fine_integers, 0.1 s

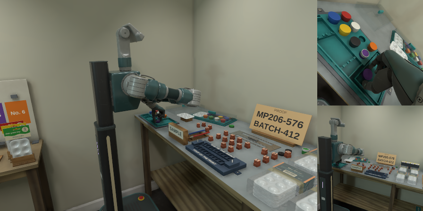R 306 136 23, 0 -1 -100, 96 30 0, 22, tips 15 21 125, 15 73 125, 6 43 74, -10 40 66, -22 39 60. Base. Camera -270 -1091 488, 42 87 -25, 90 -44 -4
30567,13639,2278,18613,25255,-72,2171,1507,2125,12456,1461,7268,12491,649,4325,7432,-1019,4006,6636,-2159,3909,5979,0,0,0

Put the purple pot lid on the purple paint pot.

30567,13598,2197,18588,25281,-78,2041,1511,2346,12461,1544,7092,12517,644,4324,7440,-1020,4009,6649,-2128,3860,5928,-16,16,-1
